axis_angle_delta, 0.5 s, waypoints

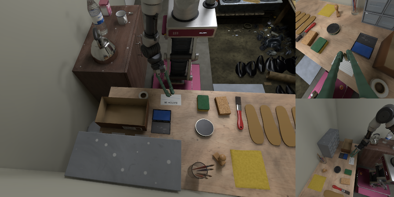R 537 -69 120, 51 40 -76, 63 -77 1, 11. Camera 967 -72 860, -46 -14 -88, -11 99 -10

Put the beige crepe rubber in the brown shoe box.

position: 9.0 -13.2 2.6; rotation: -0.05 0.07 -1.00 28.2; gripper: 0.0
